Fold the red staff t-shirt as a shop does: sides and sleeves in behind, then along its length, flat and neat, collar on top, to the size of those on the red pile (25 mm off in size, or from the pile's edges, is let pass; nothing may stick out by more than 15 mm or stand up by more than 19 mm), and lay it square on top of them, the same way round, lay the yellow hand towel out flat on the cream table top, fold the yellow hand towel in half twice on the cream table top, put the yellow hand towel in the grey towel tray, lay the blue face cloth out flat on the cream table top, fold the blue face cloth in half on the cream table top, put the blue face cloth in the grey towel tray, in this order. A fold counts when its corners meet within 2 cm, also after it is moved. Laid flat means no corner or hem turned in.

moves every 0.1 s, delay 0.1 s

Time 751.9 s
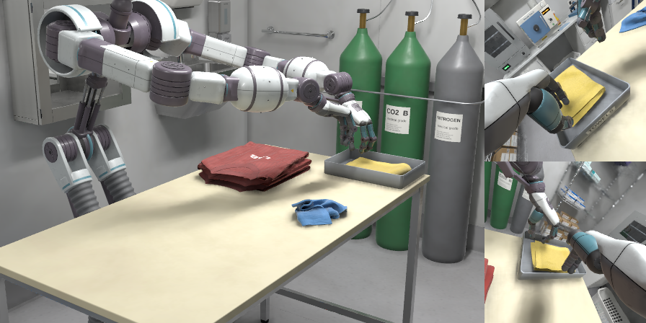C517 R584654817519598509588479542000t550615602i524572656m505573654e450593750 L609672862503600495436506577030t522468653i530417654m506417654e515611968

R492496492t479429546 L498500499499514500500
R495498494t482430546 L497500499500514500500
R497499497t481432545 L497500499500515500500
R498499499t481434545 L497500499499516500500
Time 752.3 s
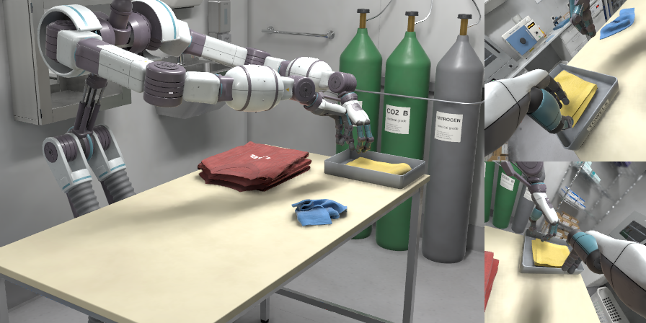C517 R580653813519598509588479543000t550615602i524572656m505573654e446593746 L608672862503600494453507588030t522468653i530417654m506417654e515612967

R499499499t482430546 L497500499499516500500
Rt482430546 L497499499499516500500
R500500499t479429546 L497500499499517500500
R499500499t482436544 L497500499500517500500
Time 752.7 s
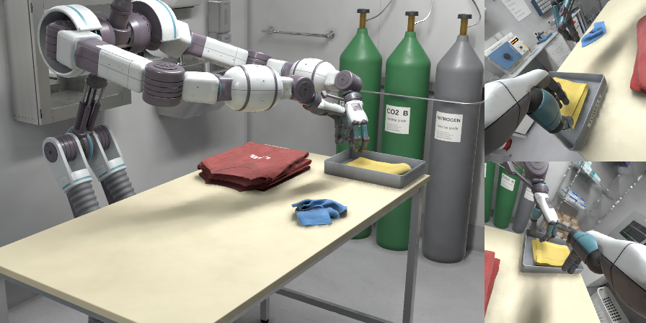C517 R580652812518598509588479543000t550615602i524572656m505573654e446593745 L606671861502600492476509597030t522468653i530417654m506417654e516614963

Rt481431546 L497500499500516501500
R500500499t479429546 L496500498500515501500
R500500499t482430546 L497500499500515500500e507499486
Rt481432545e500497499 L497500499500514500500
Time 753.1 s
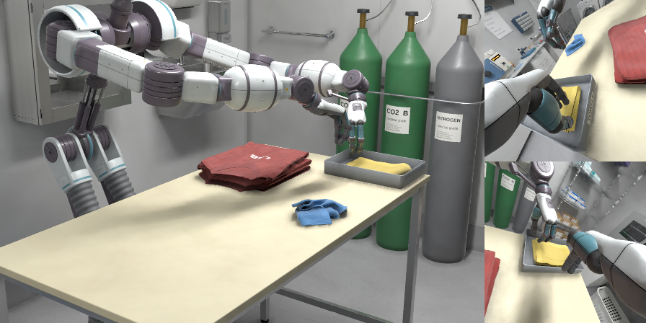C517 R579652812518598509588480543000t550615602i524572656m505573654e445593745 L605671861500600491500509600030t522468653i530417654m506417654e519616957

Rt481435545 L498499500500513500500
R500499499t482430546 L497500499500513501500
R499500499t482430546 L498500498500511501500
Rt479429546 L498500499500510500500
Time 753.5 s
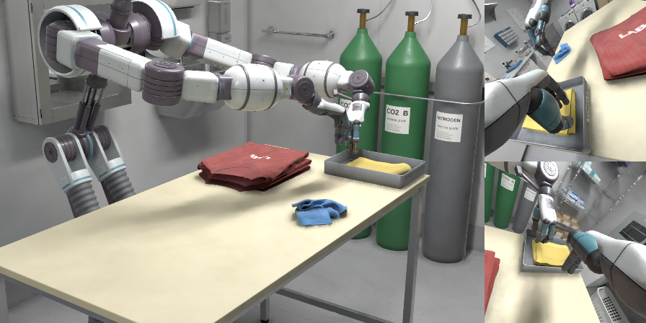C517 R579652812518598509588480543000t550615602i524572656m505573654e446592745 L603671860498599490521510597030t522468653i530417654m506417654e522616951

Rt482436544 L498500499500509500500
Rt481431546 L499500500500507500500
Rt479429546 L499500500500504500500
Rt482430546 L499501500501503500500
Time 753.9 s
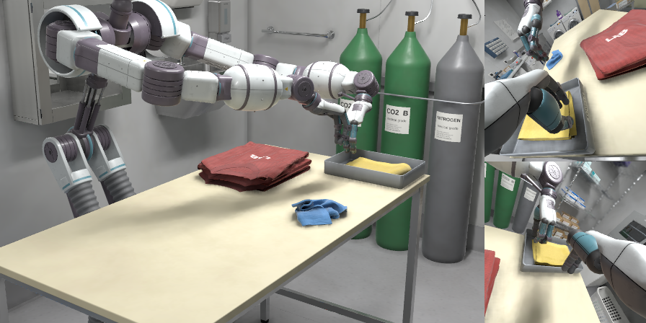C517 R579652812518598509588480543000t550615602i524572656m505573654e445592745 L603671860497599490534511593030t522468653i530417654m506417654e523616946

Rt481432545
Rt481435545
Rt482430546
Rt482430546
Rt479429546
Rt482436544
Rt481432546
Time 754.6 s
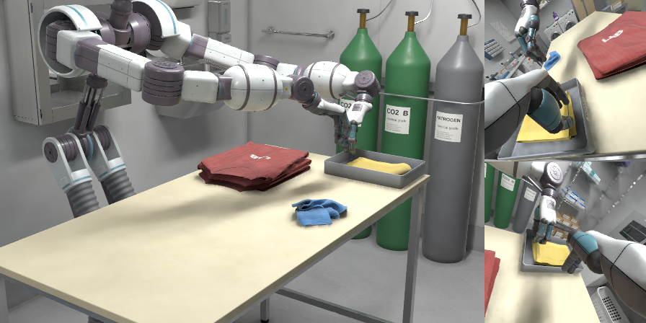C517 R579652812518598509588480543000t550615602i524572656m505573654e445592745 L602671860496600491536510593030t522468653i530417654m506417654e524616945

Rt479428547
Rt482434545
Rt480430546
Rt482435545
Rt481433545
Rt482429546
Rt479430546
Rt480432545
Rt480433545
Rt479429546
Rt480430546
Rt479429546
Rt482429547
Rt479429546
Rt482431546
Rt480430546
Rt480429546
Rt479428546
Rt483435545
Rt480433546
Rt480431546
Rt483429547
Rt483431546
Rt483430546
Rt482435545
Rt482431546
Rt479431546
Rt481435545
Rt483431546
Rt483430546
Rt480434545
Rt480435545
Rt479428547
Rt483434546
Rt481433545
Rt480428547
Rt480430546
Rt480431546
Rt479428547
Rt479430546
Rt482433545
Rt480430546
Rt480432546
Rt479430546
Rt482430546
Rt480429547
Rt480431546
Rt483429547
Rt483431546
Rt479428547
Rt482430546
Rt483431546
Rt481431546
Rt481434546
Rt479429547
Rt483427546i499504500m500504500
Rt479422547i498508502m500507501
Rt483420547i498510502m500510500
Rt481419547i498516503m500510500
Rt480412548i497517502m500511500
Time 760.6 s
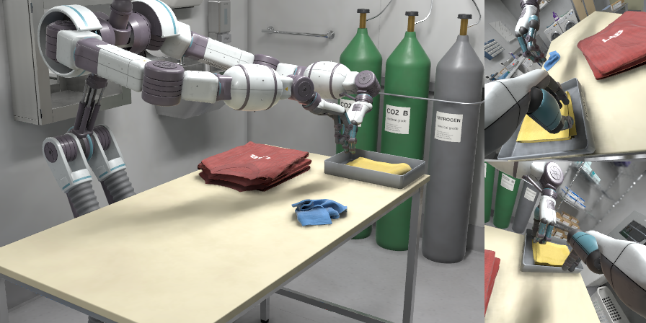C517 R579652812518598509588480543000t550614601i523575657m505582654e445592745 L602671860496600491536510593030t522468653i530417654m506417654e524616945

Rt481411548i498517501m500511500
Rt480404549i499518501m500511500
Rt484403549i499520501m500511500
Rt482400549i500524500m500511500
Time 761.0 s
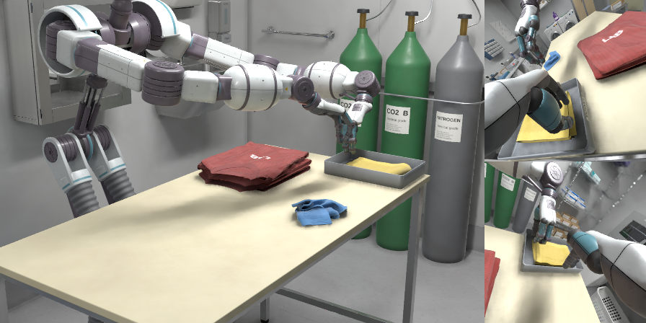C517 R579652812518598509588480543000t550614601i522582658m505596655e445592745 L602671860496600491536510593030t522468653i530417654m506417654e524616945

Rt480394549i500525500m500510500
Rt484392550i500526498m500510500
Rt480386550i498526498m500511500
Rt480386550i500534496m500511500
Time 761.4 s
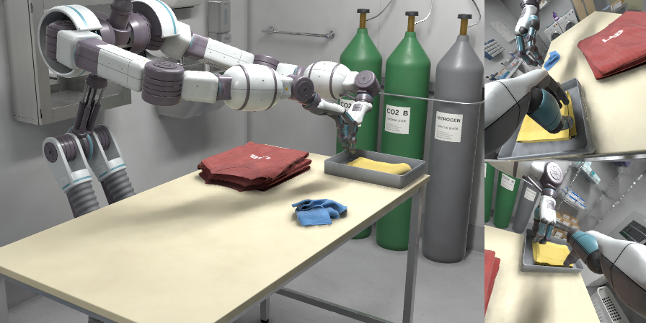C517 R579652812518598509588480543000t551614600i522591658m505610655e445592745 L602671860496600491536510593030t522468653i530417654m506417654e524616945

Rt482381551i501525497m500511500
Rt481380551i501523497m501511500
Rt480373550i502521496m501510499
Rt485376552i502520496m500508500
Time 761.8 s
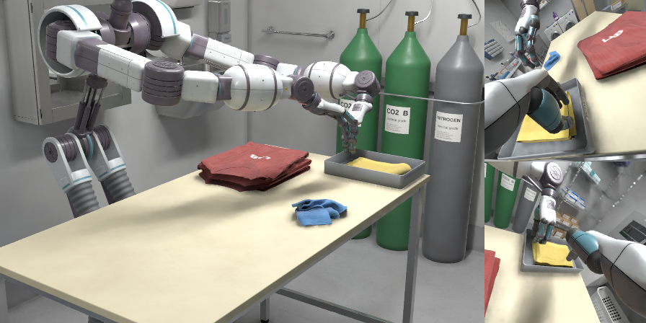C517 R579652812518598509588480543000t549614598i519611657m506625655e445592745 L602671860496600491536510593030t522468653i530417654m506417654e524616945

Rt482375551i502518495m500504500
Rt482373551i503515496
Rt486375552i503513497
Rt482372551i503509498
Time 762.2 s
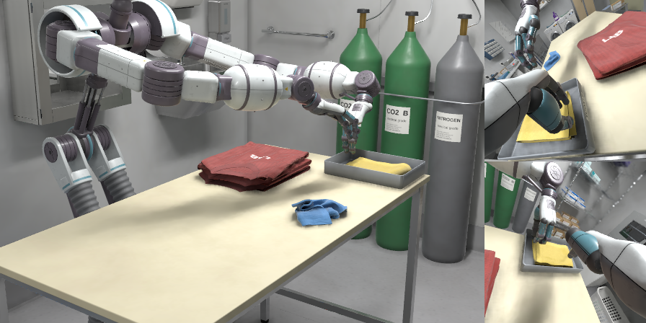C517 R579652812518598509588480543000t547613597i518621655m505633654e445592745 L602671860496600491536510593030t522468653i530417654m506417654e524616945

Rt487374553i504509498
Rt484374553i504509498
Rt486378554
Rt486376554
Rt482372553i504509498
Rt483373553
Rt483371553
Rt486374553
Rt485373553
Rt484377554
Rt483373553
Rt483374553
Rt486376554
Rt484375554
Rt486374554
Rt482371553
Rt487374554
Rt483373553
Rt485377554
Rt486375554
Rt482373553
Rt486375554
Rt482371553
Rt483375554
Rt483371553
Rt486374554
Rt486373553
Rt482372553
Rt483373553
Rt486374554
Rt484373553
Rt487373554
Rt487373554
Rt485378555
Rt482372554
Rt484374554
Rt483372554
Rt483371553
Rt486374554
Rt485377555
Rt487376555
Rt484375554
Rt486374554
Rt482371553
Rt484372554
Rt483373554
Rt487375554
Rt482371553
Rt484375554
Rt487374554
Rt485378555
Rt482372554
Rt484374554
Rt483372554
Rt483371553
Rt486374554
Rt486373554
Rt486375554
Rt493383557i505507498
Rt527415552i506507498
Rt545448536i506506499
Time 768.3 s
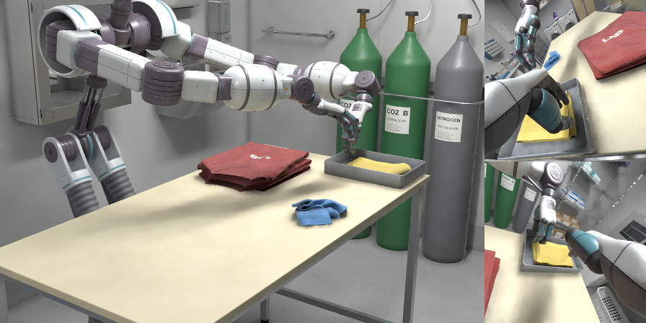C517 R579652812518598509588480543000t550613596i519625654m504634654e445592745 L602671860496600491536510593030t522468653i530417654m506417654e524616945

Rt530479513
Rt516500488i502504499
Rt514489495
Rt514486499i501500500
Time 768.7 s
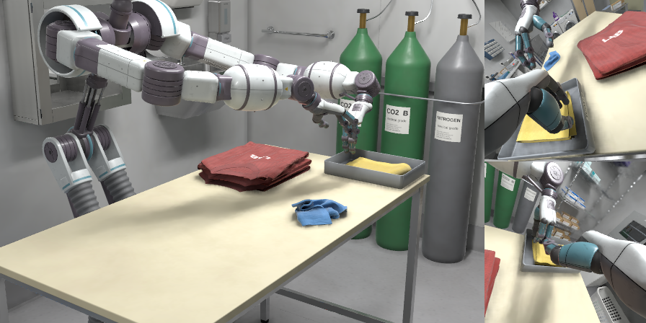C517 R579652812518598509588480543032t600578615i525631653m506631654e445592745 L602671860496600491536510593030t522468653i530417654m506417654e524616945

Rt516487494
Rt517487491i501500500
Rt516487490i501500500
Rt514487490
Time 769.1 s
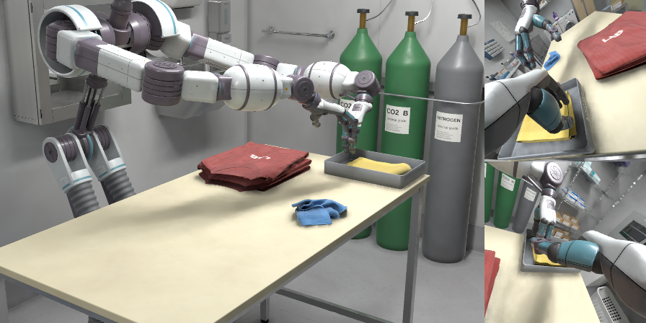C517 R579652812518598509588480543053t621557610i526630653m506631654e445592745 L602671860496600491536510593030t522468653i530417654m506417654e524616945

Rt512487490
Rt511486490
Rt505484497
Rt500479503
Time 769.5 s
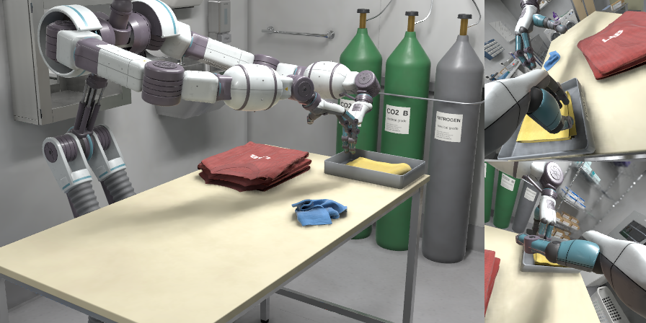C517 R579652812518598509588480543069t636541598i526630653m506631654e445592745 L602671860496600491536510593030t522468653i530417654m506417654e524616945

Rt500479503
Rt499479501
Rt499480499
Rt498484499
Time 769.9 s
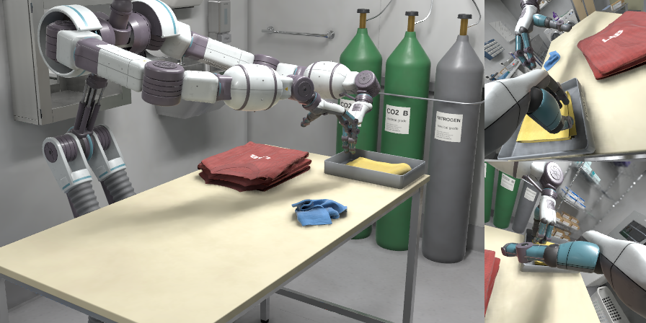C517 R579652812518598509588480543098t635512601i526630653m506631654e445592745 L602671860496600491536510593030t522468653i530417654m506417654e524616945

Rt499491500
Rt498495502
Rt497497503
Rt496496505
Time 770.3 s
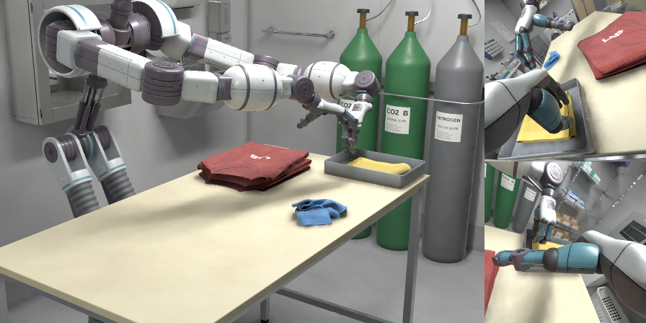C517 R579652812518598509588480543108t634501602i526630653m506631654e445592745 L602671860496600491536510593030t522468653i530417654m506417654e524616945

Rt496497504
Rt497498503
Rt497499503
Rt493497507i504499500
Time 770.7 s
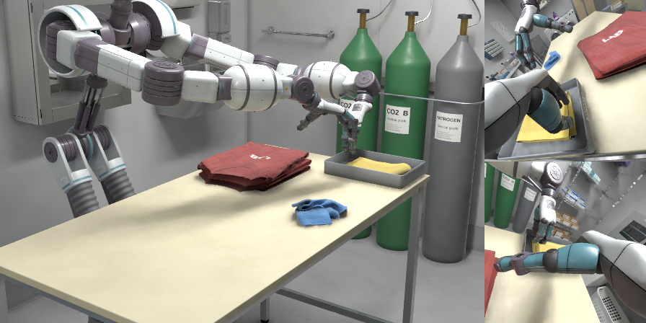C517 R579652812518598509588480543112t629498607i526630653m506631654e445592745 L602671860496600491536510593030t522468653i530417654m506417654e524616945

Rt459488531i504500501
Rt420487541
Rt413493532
Rt443500513
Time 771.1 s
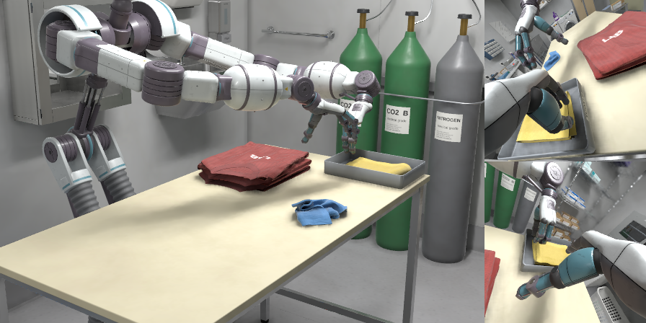C517 R579652812518598509588479543119t568484646i530630653m506631654e445592745 L602671860496600491536510593030t522468653i530417654m506417654e524616945

hold
Rt487501500
hold
hold
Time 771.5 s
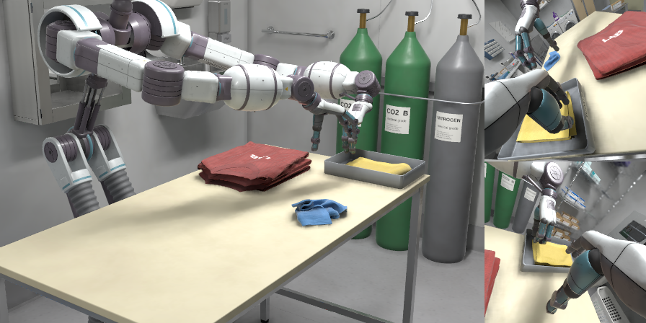C517 R579652812518598509588480543119t525486652i530630653m506631654e445592745 L602671860496600491536510593030t522468653i530417654m506417654e524616945

Rt498501500i500496501m500499500 L502499499499500500500t500499500i500499500
R501500501t499504501i500492501m500496500 L503498498499499500500t500495500i500502500m500504500
R502500502500501500500t500507501i500489501m500492500 L506497498499497500500i500503500m500505500
R503500504500502501500t500509501i500489500m500490500 L508497497498496499500
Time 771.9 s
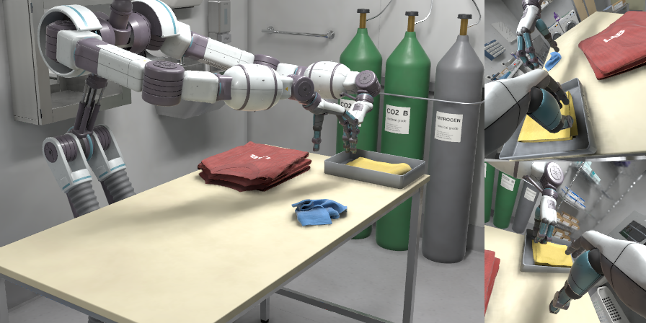C517 R579652812518598509588480543116t521489652i530623654m506628654e445592745 L603671859496599490535511593026t522465653i530418654m506419654e524616944

R503501505500502501500t500510500i500490500m500489500 L511496496497496498500i500503500
R504501506499502501500t500510500i500490500m500490500 L513495495497495498500t500496499i500501500
R505501506499503501500t500511500i500490500m500490500 L515495495496494498500t500499500i500499500
R505500507500504501500t500511500i500490500m500489500 L515495494496494498500i500499500
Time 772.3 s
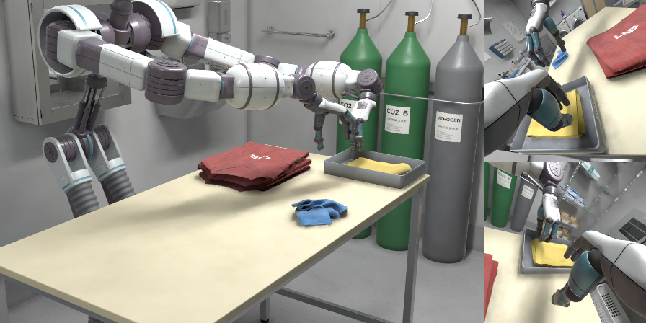C517 R581652814517598508590481539086t522503653i530607655m506613654e448591748 L609668857500599485528515595019t522461653i530420654m506421654e524616942

R505501507500504501500t500511500i500490500m500489500 L515495493496493498500t500496499i500502500m500502500
R506500508499504501500t500511500i500489500m500489500 L516495492496493498500t500501500i500500501m500501500
R507500509499504501500t500511500i500489500m500489500 L516496492496493498500t500501500i500499500
R507501509499504501500t500510500i500495500m500489500e509494510 L516497491497493497500i500501500m500499500e502498497
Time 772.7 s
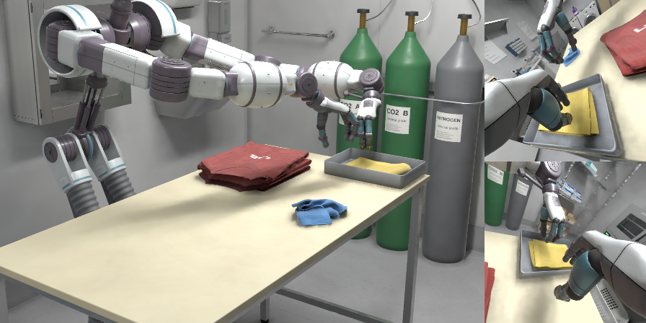C517 R583652817516599506592483534062t521516653i530595655m506600654e450590750 L615667854503598480520519596018t522460653i530421655m506423654e525617941

R507501508499505501500t500509500i500496500m500495500 L515498492497493497500
R507500509499505501500t500502500m500495500 L514498491497494497500t500501500
R506502509499505502500t500502500i500498500 L514499491497494497500
R507501509500504502500m500499500 L514501489497493497500
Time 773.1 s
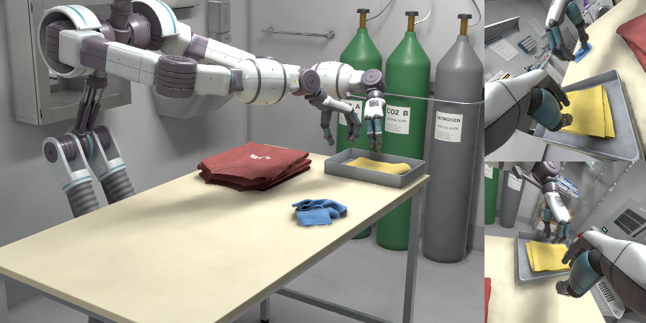C517 R586653821514599504595485528046t522524653i530590655m506591654e454589755 L622666850509597476511523597020t522462653i530422654m506422654e526617938

R507501508500504501500t500507499i500495499m500498499 L515503488497493496500
R507502508499505501500t500502500i500499500m500499500 L516503487497493496500
R507502509499505501500t500503500i500498500m500498500 L516503487497492496500
R507502509500505501500t500499501i500502501m500500501 L517504487497492496500
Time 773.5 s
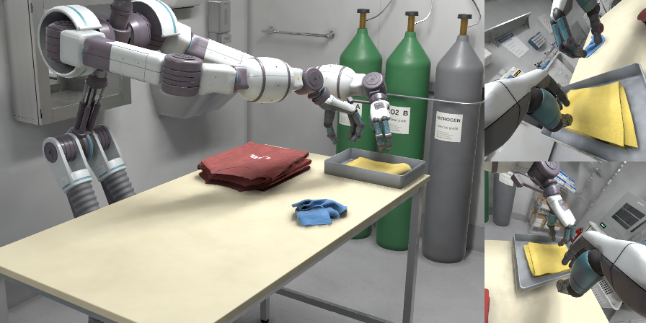C517 R589654824512599503597488521040t522528653i530587654m506589654e458588761 L629667845516595473502527596020t522462653i530422654m506422654e526618935

R508504510500506502500t500499500i500502500e508506517 L517505487497492496500
R510505510499507502500e509511520 L516505487497492496500
R510506512499507502500e510510522 L515506487498492496500
R510507511500507502500e510505522 L514506489498493497500
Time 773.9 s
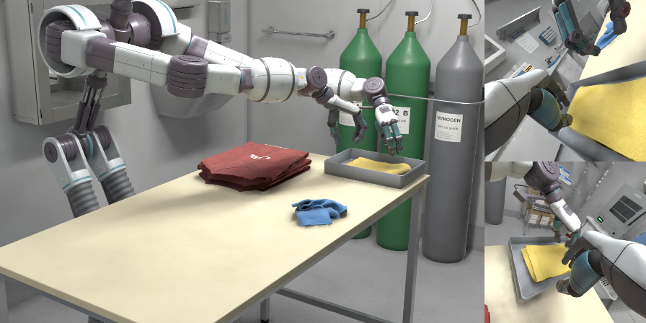C517 R593656829508600501599492511042t521527653i530589654m506589655e463592770 L638669838525593472491531595020t522462653i530422654m506422654e526621928

R511507512500508502500 L512502490498495497500
R511508512499508502500 L510503492498495497500
R510509511499507502500 L507504495
R510508511500507501500 L504502496499498499500
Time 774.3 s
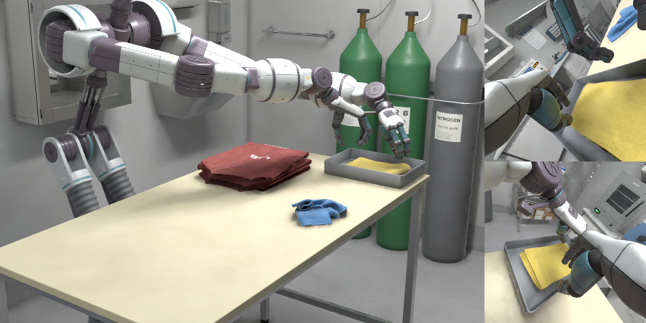C517 R597659833505600501600495501042t521527653i530589654m506589655e466593779 L642670835529591471486534593020t522462653i530422654m506422654e526622925

R510509510500507501500
R509510509499506501500
R507510507499505501500
R505509506500504501500
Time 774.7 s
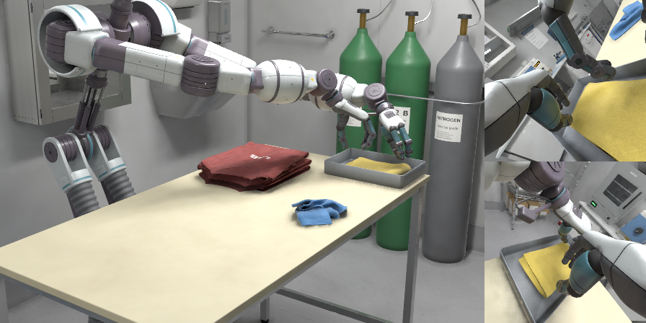C517 R601663838503600500600497491042t521527653i530589654m506589655e470594790 L643670834530591471485535593020t522462653i530422654m506422654e526622924

R504509504500503501500 L501500500
R503509503
R502510501499501500500
R500510500
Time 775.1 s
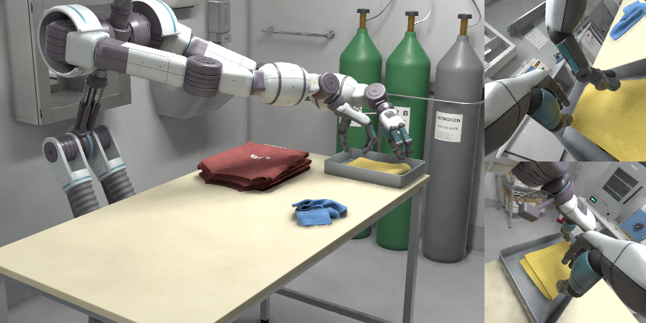C517 R603667839501600500599499487042t521527653i530589654m506589655e471596797 L643671834530591471485535593020t522462653i530422654m506422654e526622924

R500511501
R500512500
R500513500
R500512499e500503502
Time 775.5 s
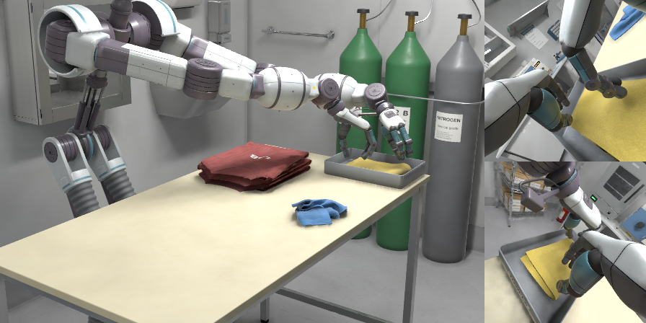C517 R603672839501600500599499487042t521527653i530589654m506589655e471598799 L643671834530591471485535593020t522462653i530422654m506422654e526622924

R500511500
R500509500
R500506500
R500504500
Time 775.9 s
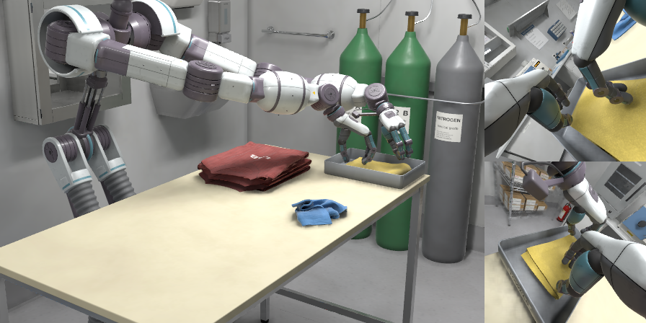C517 R603677839501600500599499487042t521527653i530589654m506589655e471600800 L643670834530591471485535593020t522462653i530422654m506422654e526622924

hold
R500501500
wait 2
R500501500
R500503500
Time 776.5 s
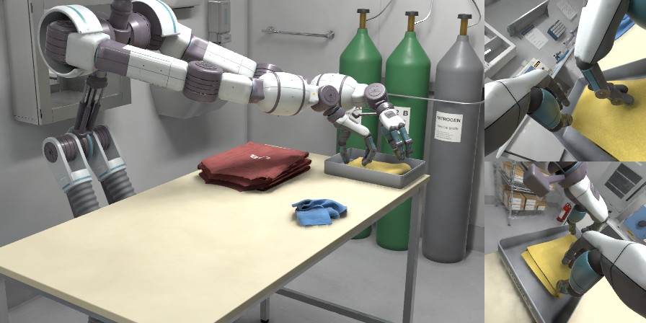C517 R603677839501600500599498487042t521527653i530589654m506589655e471601801 L643670834530591471485535593020t522462653i530422654m506422654e526622924

R500504500
R500504500
R500504500
R500504501
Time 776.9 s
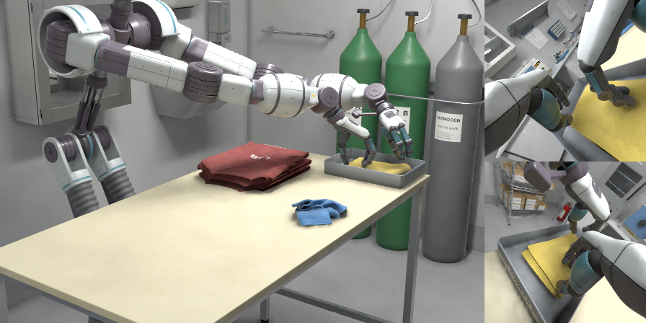C517 R603679839501600500599499487042t521527653i530589654m506589655e471602801 L643671834530591471485535593020t522462653i530422654m506422654e526622924

R500503501
R500503500
R500504500
R500505500
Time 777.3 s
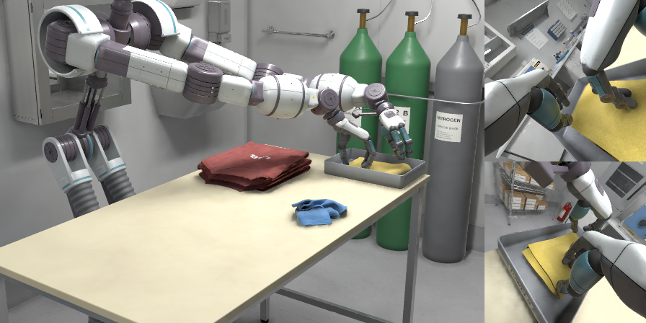C517 R603681839501600500599498487042t521527653i530589654m506589655e471603802 L643670834530591471485535593020t522462653i530422654m506422654e526622924

R500505500
R500505500
R500505500
R500500500m500500499
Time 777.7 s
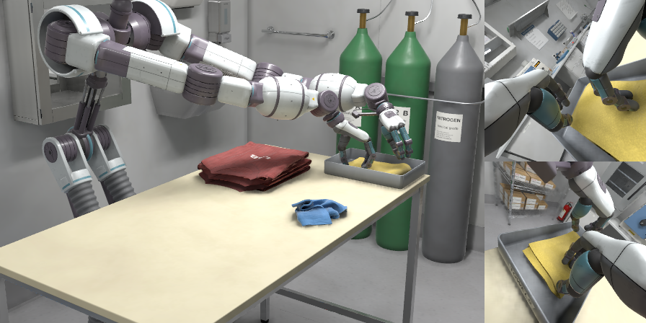C517 R603682839502600500599498487042t521527653i530589654m506589655e471603803 L643670834530591471485535593020t522462653i530422654m506422654e526622924

hold
Rm500501500
Ri500500501
Rt500500501
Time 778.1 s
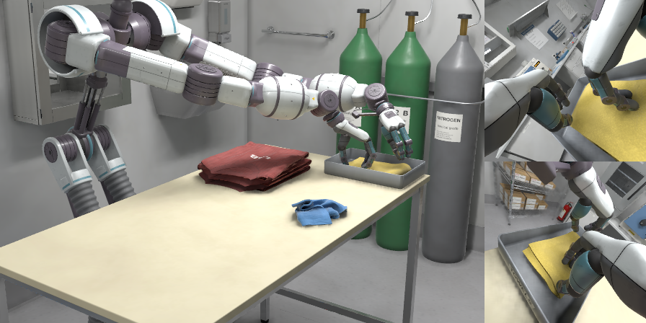C517 R603681840502600500599498487042t521527653i530589655m506589654e471603803 L643670834530591471485535593020t522462653i530422654m506422654e526622924

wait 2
L501502500
L501504500
L500505500
Rt500499499i500500499 L500506500
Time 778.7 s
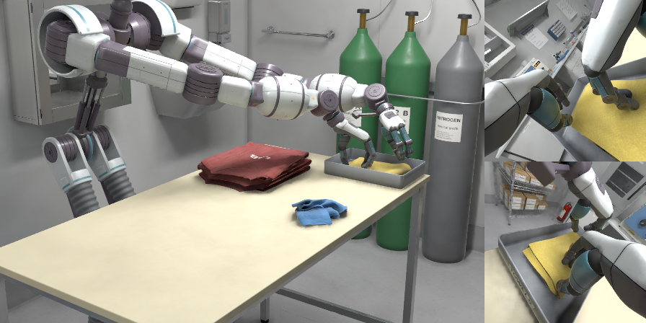C517 R603681840502600500599498487042t521527654i530589655m506589654e471603803 L643671834530591471485535593020t522462653i530422654m506422654e526622923

L501507500
L501508499
L501508499
Rm500500501 L501507500
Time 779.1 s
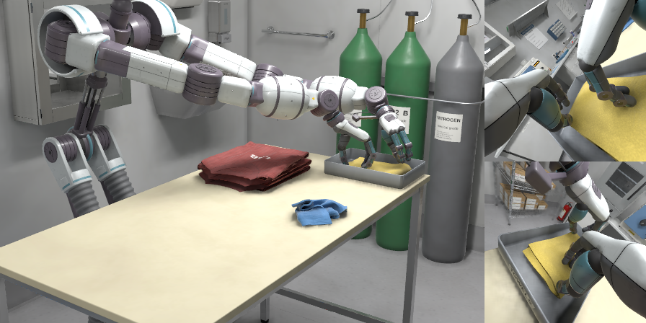C517 R603681839502600500599498487042t521526653i530589654m506589654e471603803 L643674834530591471485535593020t522462653i530422654m506422654e526624921

L501504500
Ri500501500 L500502499
L501501499
Rt500500501
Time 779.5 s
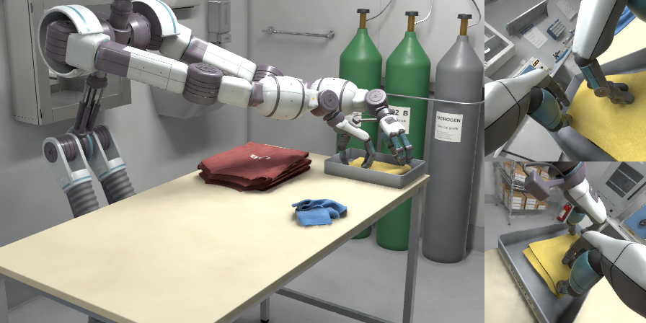C517 R603681840502600500599498487042t521526653i530589654m506589655e471603803 L644676834530591471485535593020t522462653i530422654m506422654e526624921

L502500499
Ri500500501 L502500499
L502500498
Rm500501500 L502501499
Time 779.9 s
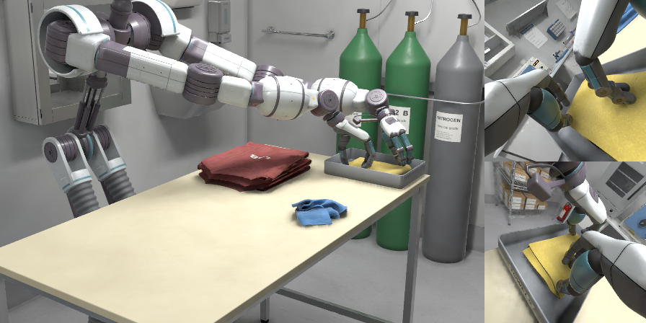C517 R603681840502600500599498487042t521527654i530589654m506589655e471603803 L644676834530591471485535593020t522462653i530422654m506422654e526624919

L502501499
L502501499
L502501498
Rm500500499 L502501498
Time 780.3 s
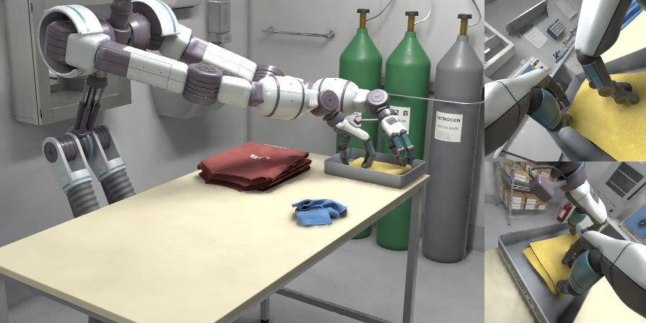C517 R603681840502600500599498487042t521527654i530589655m506589655e471603803 L645676833530591471485535593020t522462653i530422654m506422654e526623918

Rt501499499 L502500499
hold
Ri500500499
hold
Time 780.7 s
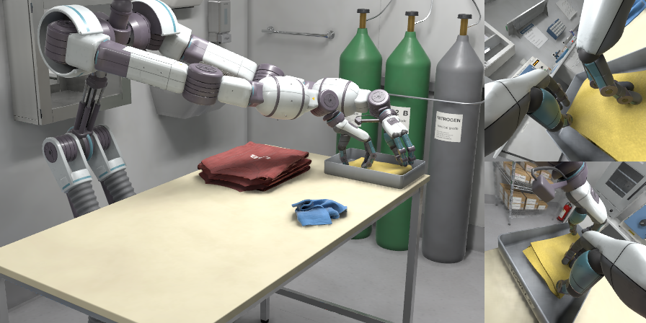C517 R603681840502600500599498487042t522526653i530589655m506589654e471603803 L645676833530591471485535593020t522462653i530422654m506422654e527623916

Rm500500501
Rt500501500i500499500
Rt500505500i500496500m500499500
Rt500510499i500493499m500498499
hold
Rt500504500i500496500m500498500
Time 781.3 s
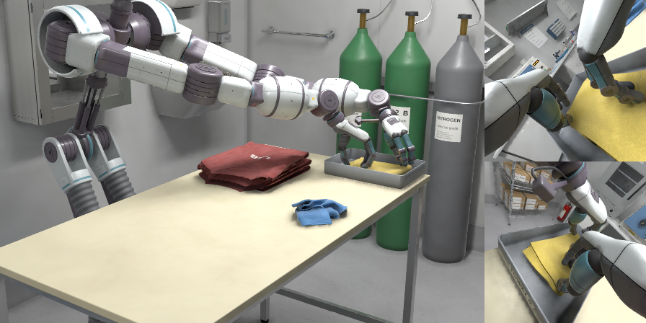C517 R603681840502600500599498487033t522532652i530585654m506588654e471603803 L645676833530591471485535593020t522462653i530422654m506422654e527623917

Rm500498500
Rt500498500i500500501
Rm500498500
Rt500498500 L500500500
Rt500498501 L499500501
L498500501
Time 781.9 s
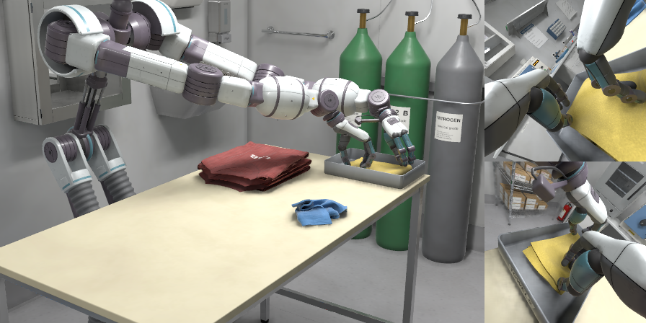C517 R603681839502600500599498487031t522533652i530583655m506586654e471603803 L645676833530591471485535593020t522462653i530422654m506422654e527623917

L497500501
L497500502
L497499504
L496497504
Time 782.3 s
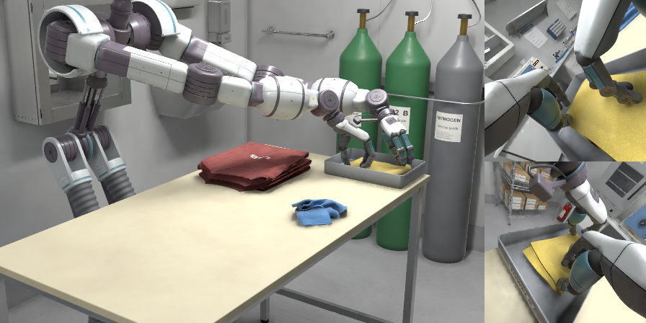C517 R603681839502600500599498487032t521532653i530583654m506586654e471603803 L644676833530591471485535593020t522462653i530422654m506422654e526623919

L495496504
L494496504
L494497505
L495498506
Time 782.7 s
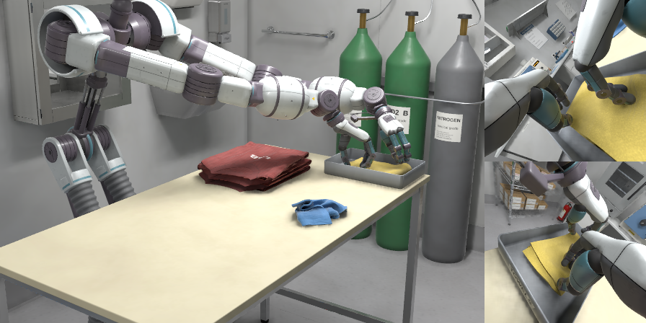C517 R603681839502600500599498487032t521532653i530583654m506586654e471603803 L642674835531591471485534593020t522462653i530422654m506422654e525624924

L496499504
L496502504
L496504504
L497506505
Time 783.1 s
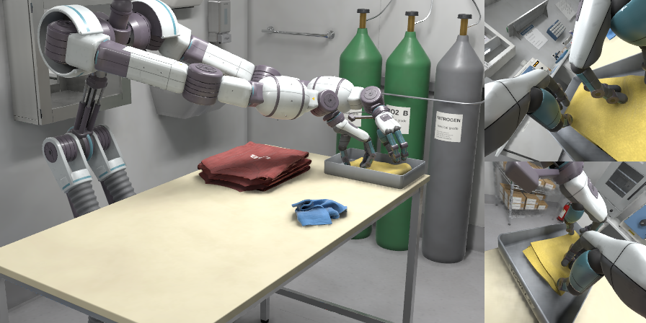C517 R603681839502600500599498487032t521532653i530583654m506586654e471603803 L640674837530591471485534593020t522462653i530422654m506422654e524625928

L497506504
L496507503
L496507503
L497507503
